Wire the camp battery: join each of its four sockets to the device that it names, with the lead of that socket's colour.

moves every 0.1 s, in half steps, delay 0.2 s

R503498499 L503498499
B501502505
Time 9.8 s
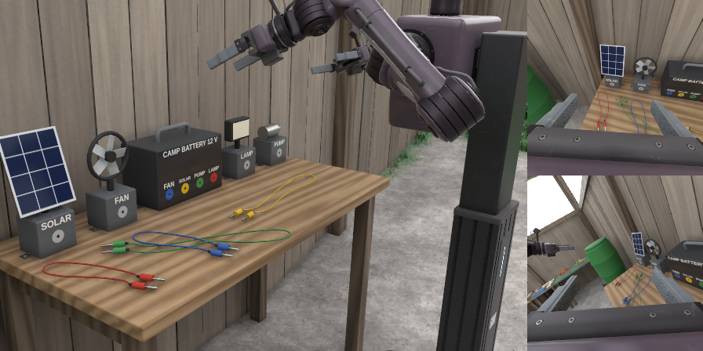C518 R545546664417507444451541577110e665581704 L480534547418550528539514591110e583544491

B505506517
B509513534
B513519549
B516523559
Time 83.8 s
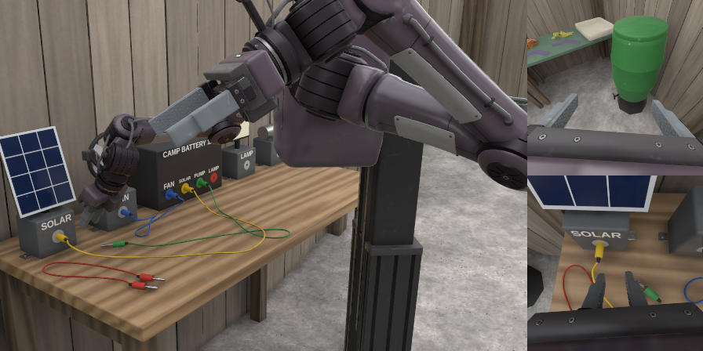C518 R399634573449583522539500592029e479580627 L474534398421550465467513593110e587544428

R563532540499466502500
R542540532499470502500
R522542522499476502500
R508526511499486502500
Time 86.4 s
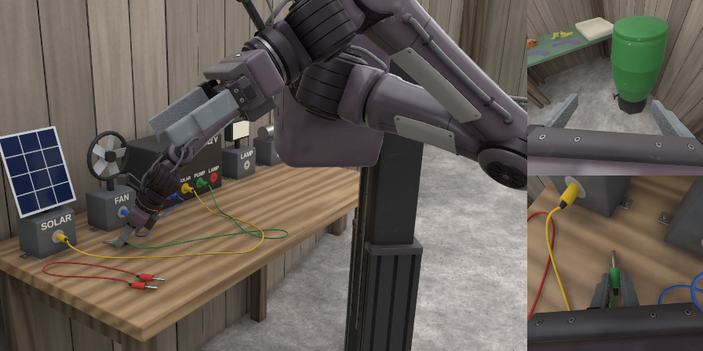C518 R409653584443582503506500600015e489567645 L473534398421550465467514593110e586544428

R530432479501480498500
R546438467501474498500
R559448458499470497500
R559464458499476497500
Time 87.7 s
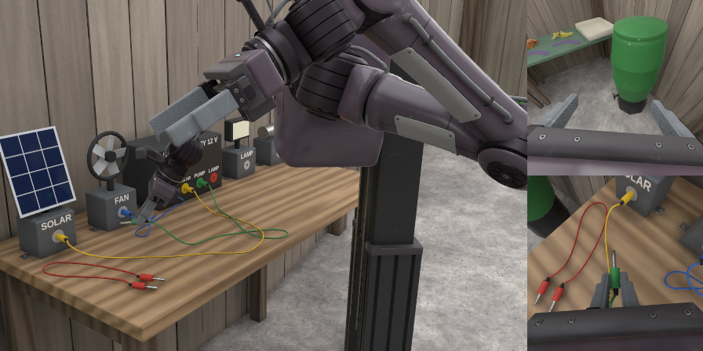C518 R425634571446583489480500598015e492559651 L473534398421550465467514593110e586544428

B498489483
B497484473
B496479465
B495473457
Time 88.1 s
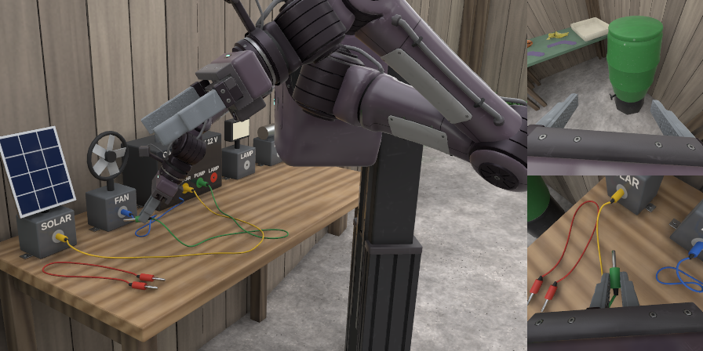C518 R428634580445583492485499599015e499559657 L467534405419550469472513595110e582544430

B494469450
B492465443
B491462437
B491459432
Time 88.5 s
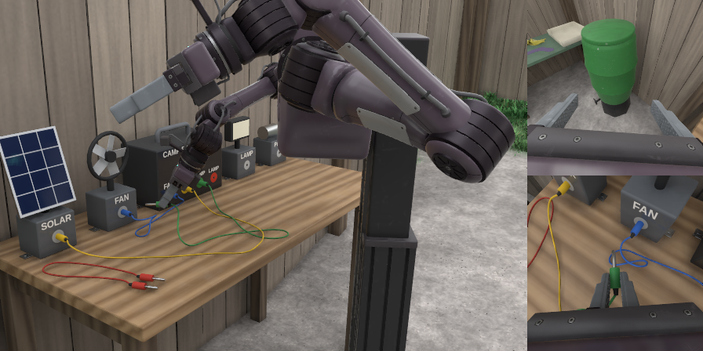C518 R436634607445583499497500600015e513559671 L453534428416550479484514598110e572544436

B490456427
B489454424
B489453422
B489453421
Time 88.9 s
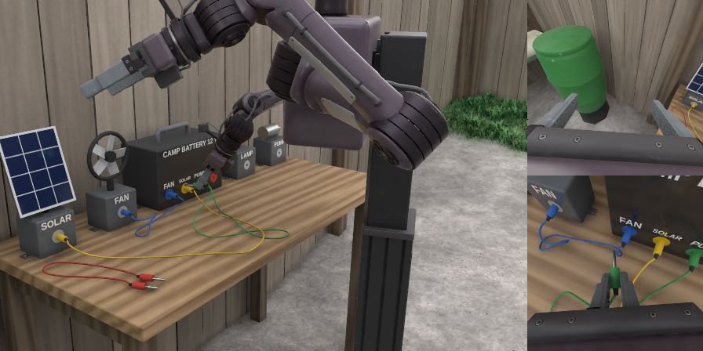C518 R462634652446583512522500598015e556559697 L434534474413550501509513599110e550544455

B488452421
B488452421
B489454423
B490456426
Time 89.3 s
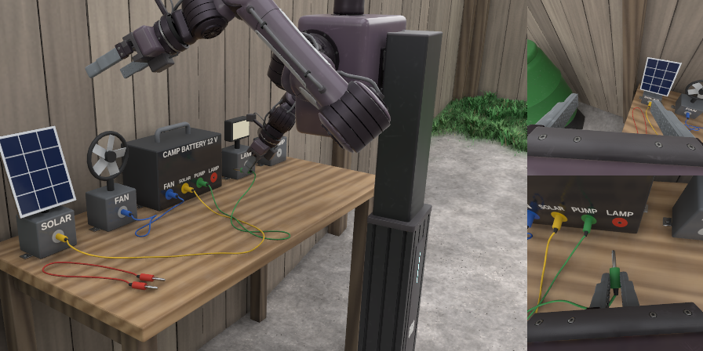C518 R498634689451583525545500589015e600559710 L428534524416550522532514594110e535544477

B490458430
B491460434
B492464440
B493468447
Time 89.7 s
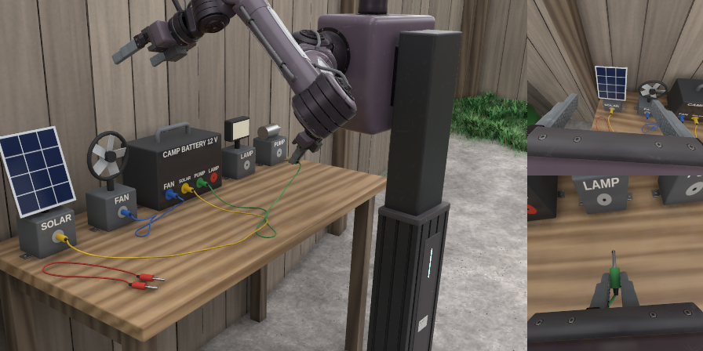C518 R537634714457583535563500577015e641559712 L433534568423550539552514584110e527544499

B494472454
B495477462
B497482470
B498487479
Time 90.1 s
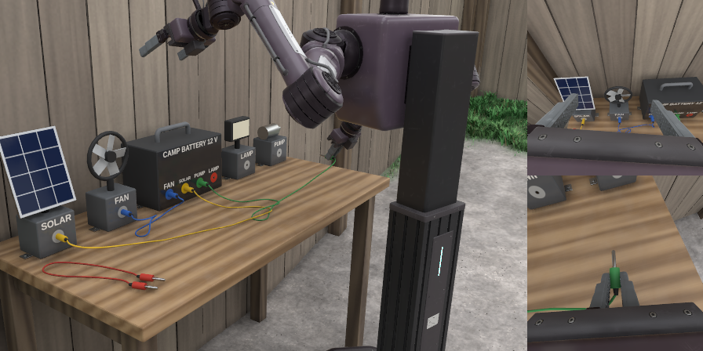C518 R566634726463583541574500567015e668559708 L442533597429550550564514576110e524544514

B499492488
hold
hold
B500500500
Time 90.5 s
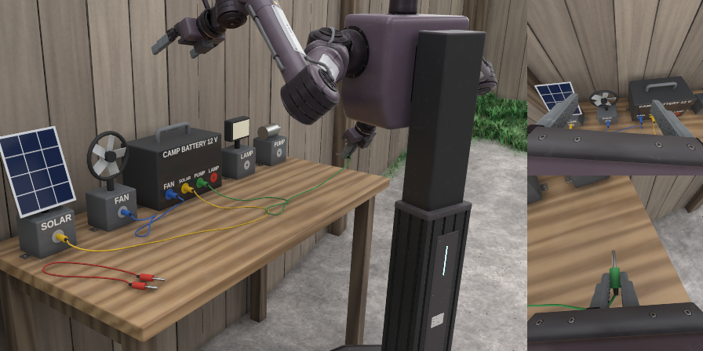C518 R575634729465583543577500564015e676559707 L445534605432550553567514573110e523544519

hold
hold
R488502514500494500500
R472504529500490500500
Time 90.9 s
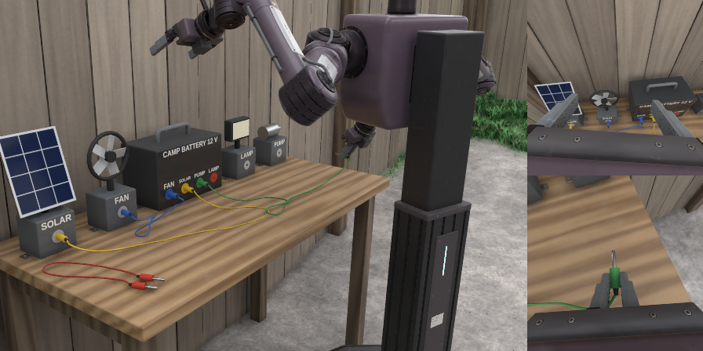C518 R574634728465583543577500564015e676559707 L444534604432550553567513573110e523544519

R458504539500488500500
R447504548500486500500
R438508556500486500500
R431512562499488502500
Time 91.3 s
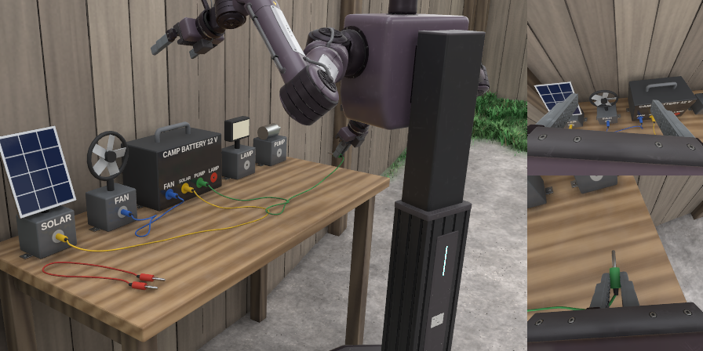C518 R565635737461583539571500571015e669563710 L444534605432550553567514573110e523544519

R429512565499488502500
R428512565502488501500
R428516565502488501500
R429518561502490501500
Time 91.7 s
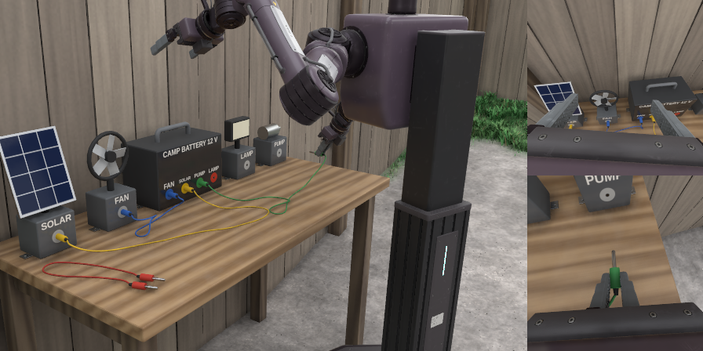C518 R551638750458583535565500576015e658567713 L444534605432550553567514573110e523544519

R436518553502492501500
R444516546500494500500
R455516536500496500500
R467514526
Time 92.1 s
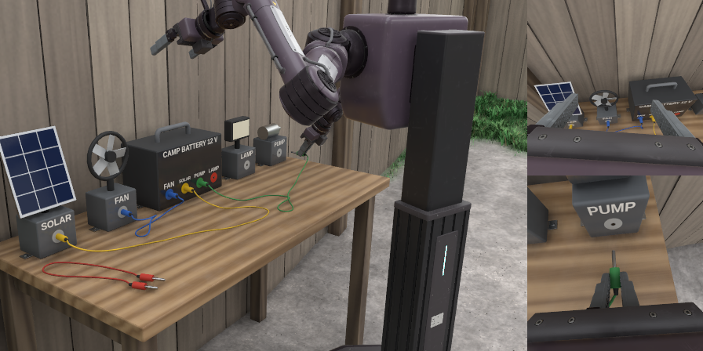C518 R534643765455583532558500581015e636570717 L444534605432550553567514573110e524544519

R484508514
hold
hold
R503498499
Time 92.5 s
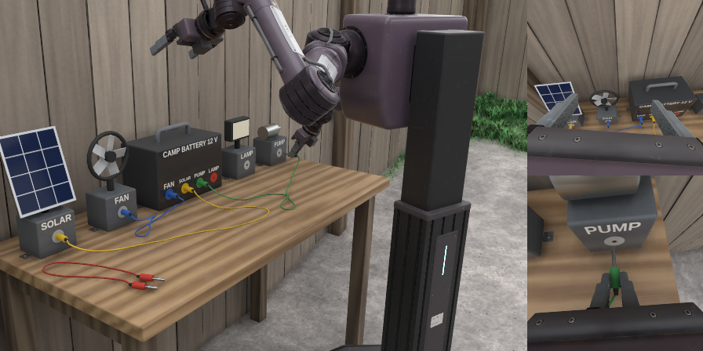C518 R529645768455583532558500582015e629570717 L444534605432550553567513573110e524544519

hold
R496498507
R492500512501498503500
R488500512
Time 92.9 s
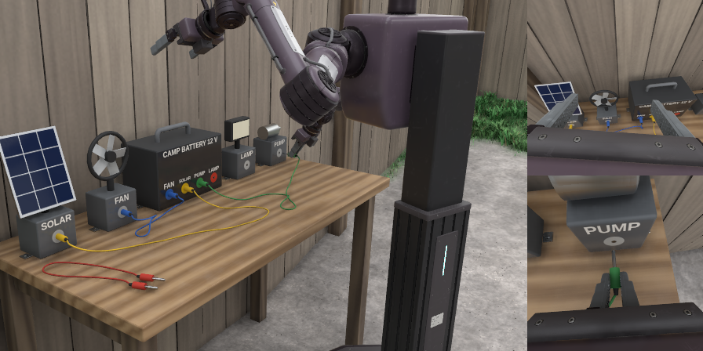C518 R529645769455583532558500582015e629569717 L444534605432550553567514573110e524544519

R488500510500500500500
R486498511
R482498513
R479496514
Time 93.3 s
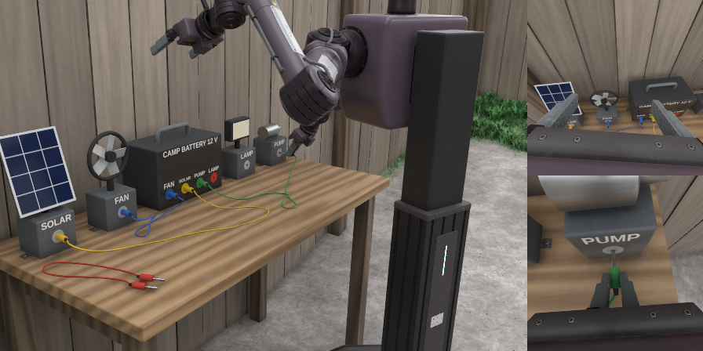C518 R526645772454583532557500582015e624569717 L444534605432550553567514573110e524544519

R479496514
R479494516
R479492514
R476494517
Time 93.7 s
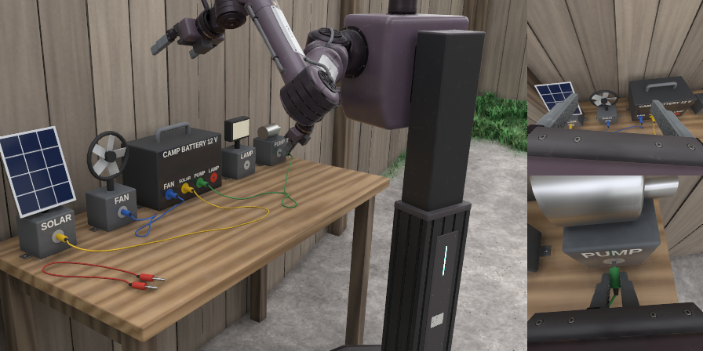C518 R523645774455584531557500582015e618568716 L444534604432550554567514573110e524544519

R472494520
R471492522
R476492517
R493494505
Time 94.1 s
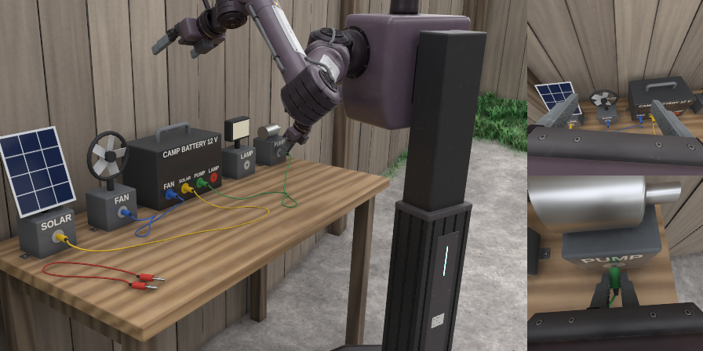C518 R521645776456584531557500582015e613566716 L445534604432550554567514573110e523544519

R504496497
R506496496
R504494496
hold
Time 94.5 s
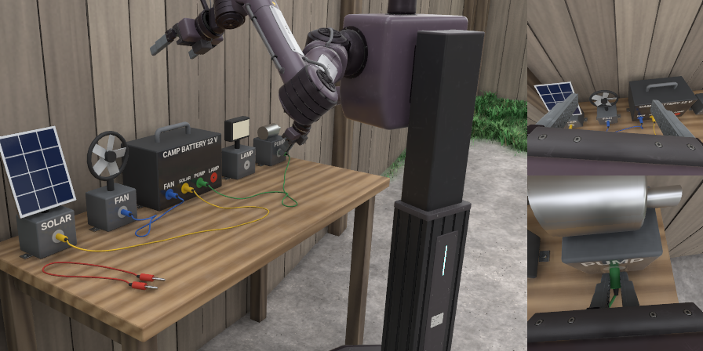C518 R521646776455583532557500582015e616567716 L444534605432550553567514573110e523544519

hold
R504496497500500500500 B500500500
hold
hold
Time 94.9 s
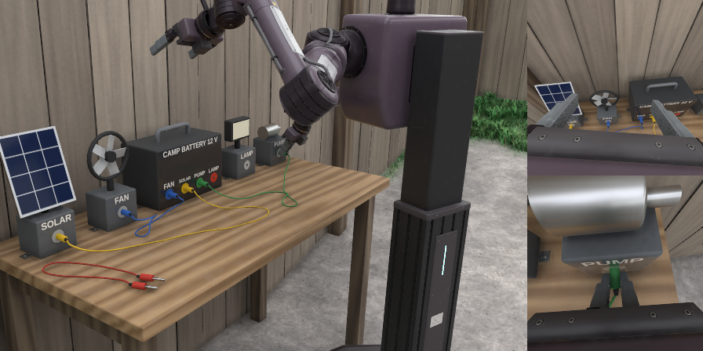C518 R521646776455583532557500582015e615567716 L444534605432550553567514573110e524544519

hold
R503498499
hold
hold
hold
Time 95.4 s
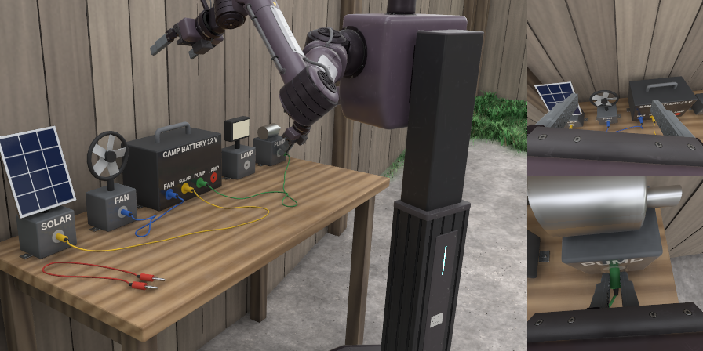C518 R521646776455584532557500582015e615567716 L444534604432550553567513573110e524544519

R503498499500500500515
hold
hold
hold
hold
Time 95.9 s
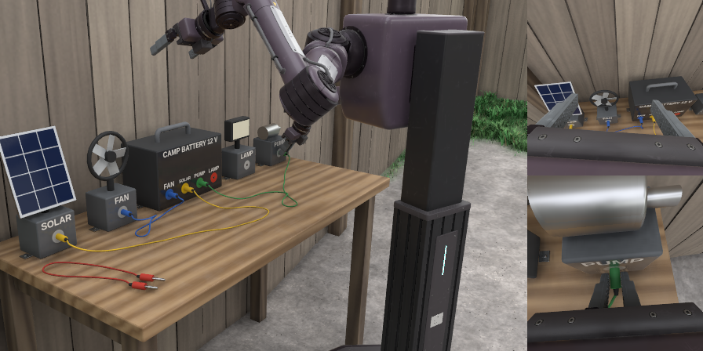C518 R521646776455584532557500582030e615567716 L444534605432550553567513573110e524544519

R513488493501500503500
R529472483
R546462471
R557456461
